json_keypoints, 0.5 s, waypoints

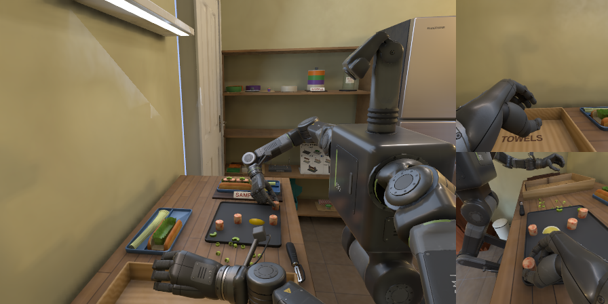R 208 -396 897, -65 28 -71, 40 92 -1, 13, tips 15 27 125, 15 67 125, 6 44 74, -10 40 66, -22 39 60. L 487 181 1003, 58 -58 -57, -79 -22 -58, 29, tips 15 -25 125, 21 -69 126, 4 -69 125, -12 -70 121, -27 -72 109. Base. Camera 334 699 1404, 6 -96 -26, -100 -5 -2
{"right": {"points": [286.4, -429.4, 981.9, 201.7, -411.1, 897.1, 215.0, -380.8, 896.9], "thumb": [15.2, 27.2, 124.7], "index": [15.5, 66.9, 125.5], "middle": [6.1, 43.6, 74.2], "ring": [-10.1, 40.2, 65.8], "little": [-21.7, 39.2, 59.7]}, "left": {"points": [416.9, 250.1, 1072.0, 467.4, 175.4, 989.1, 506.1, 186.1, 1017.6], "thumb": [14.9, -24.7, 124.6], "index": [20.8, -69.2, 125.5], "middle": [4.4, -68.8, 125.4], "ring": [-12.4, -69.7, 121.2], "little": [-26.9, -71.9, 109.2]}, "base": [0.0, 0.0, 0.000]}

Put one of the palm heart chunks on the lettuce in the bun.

{"right": {"points": [293.0, -426.4, 1011.4, 211.7, -399.9, 926.7, 220.2, -381.8, 926.6], "thumb": [15.3, 33.2, 123.0], "index": [15.5, 61.1, 123.9], "middle": [6.2, 43.7, 69.1], "ring": [-10.1, 40.1, 60.7], "little": [-21.1, 39.3, 55.1]}, "left": {"points": [417.0, 249.9, 1072.1, 467.4, 175.2, 989.0, 506.2, 185.9, 1017.6], "thumb": [14.8, -24.8, 124.6], "middle": [4.4, -68.5, 125.4], "ring": [-12.4, -68.8, 121.2], "little": [-27.0, -72.0, 109.2]}}
